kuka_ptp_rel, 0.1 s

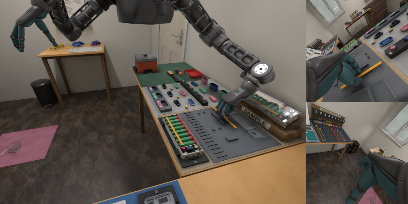R joints 49 18 -50 111 22 -105 54, 529 -36 313, 0 0 -100, 100 0 0, 96, tips 15 -12 123, 21 106 124, 4 106 125, -13 107 122. L joints -51 13 61 92 91 -81 -100, 44 582 28, 4 -2 -100, -86 51 -5, 15, tips 15 -31 124, 23 -61 125, 6 -62 125, -10 -40 66. Torso joints 455. Base. Camera 659 715 431, -61 -58 -53, -69 73 0

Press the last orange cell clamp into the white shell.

L: PTP_REL {A1 0.15, A2 0.03, A3 -0.13, A4 -0.31, A5 -0.08, A6 0.10, A7 -0.22}
L: GRIP(13.4)
L: SET_thumb({thumb_x -0.1, thumb_y -2.0, thumb_z 0.0})
L: SET_index({index_x 0.0, index_y 2.1, index_z 0.0})
L: SET_middle({middle_x -0.1, middle_y 2.1, middle_z -0.5})
